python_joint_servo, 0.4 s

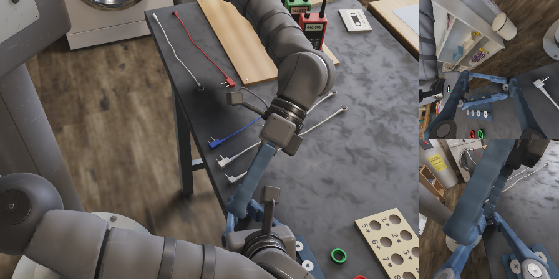R joints 69 -1 -78 27 -94 114 -146, 543 76 20, -55 62 -56, 75 66 0, 16. L joints 52 42 -62 91 -89 70 -155, 538 62 58, -3 -82 -58, -29 56 -78, 100. Camera 735 -317 714, -37 55 -75, 84 55 -1
right.servo_j([1.198, -0.021, -1.366, 0.464, -1.642, 1.988, -2.555])
right.gripper.move(0.016)
left.servo_j([0.914, 0.732, -1.079, 1.583, -1.558, 1.225, -2.705])
left.gripper.move(0.100)

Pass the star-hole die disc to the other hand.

right.servo_j([1.240, -0.076, -1.373, 0.270, -1.626, 2.095, -2.491])
right.gripper.move(0.010)
left.servo_j([0.945, 0.878, -1.076, 1.821, -1.675, 1.178, -2.490])
